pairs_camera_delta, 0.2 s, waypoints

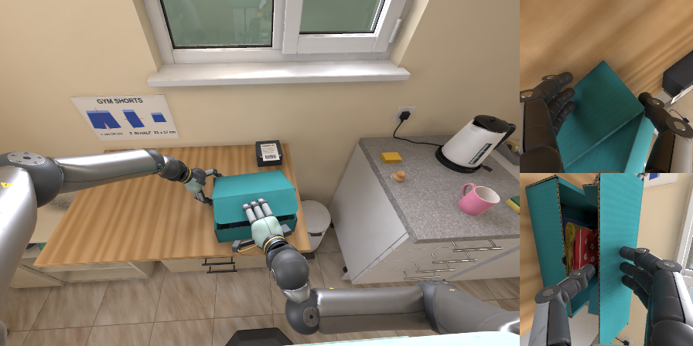R -16 126 643, -33 -31 89, -17 -91 -38, 33, tips 0 -25 144, 23 26 146, 0 26 147, -23 29 147. L -187 65 884, 50 36 79, 40 -90 16, 88, tips 0 55 145, 23 -52 147, 0 -51 147, -23 -53 147. Base. Camera 769, 0 -66 -75

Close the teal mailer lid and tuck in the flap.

R: position x=+0 y=+0 z=-5 rotation rx=-1.9 ry=+1.3 rz=+0.1 grip=-9 thumb thumb_x=+0 thumb_y=+4 thumb_z=-1 index index_x=+0 index_y=-4 index_z=-1 middle middle_x=+0 middle_y=-4 middle_z=-1 ring ring_x=+0 ring_y=-5 ring_z=-1 | L: position x=+1 y=+2 z=+1 rotation rx=+0.2 ry=-0.2 rz=-0.1 grip=-5 thumb thumb_x=+0 thumb_y=-5 thumb_z=+1 index index_x=+0 index_y=+0 index_z=+0 middle middle_x=+0 middle_y=+0 middle_z=+0 ring ring_x=+0 ring_y=+0 ring_z=+0 | base forward=+0 left=+0 turn_left=+0.0
